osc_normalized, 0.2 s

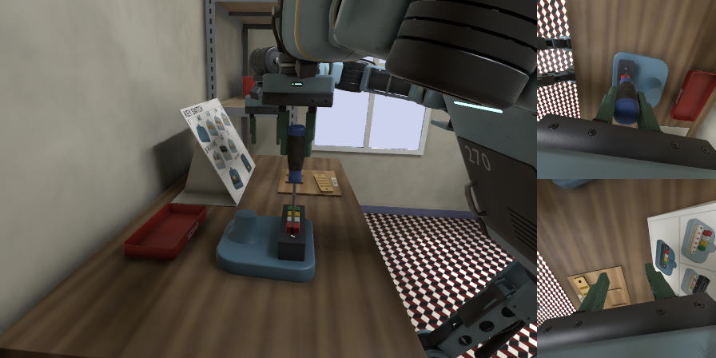R 575 -257 183, -1 0 -100, 100 1 -1, 58. L 489 95 241, -1 0 -100, 99 -12 -1, 29. Base. Camera 487 644 364, 8 -95 -31, -100 -9 2

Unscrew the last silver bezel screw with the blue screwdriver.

[0.000, 0.000, 0.000, 0.000, 0.000, 0.000, -0.06, -0.002, 0.000, 0.000, -0.004, -0.003, -0.633, 1.00, 0.000, 0.000, 0.000]
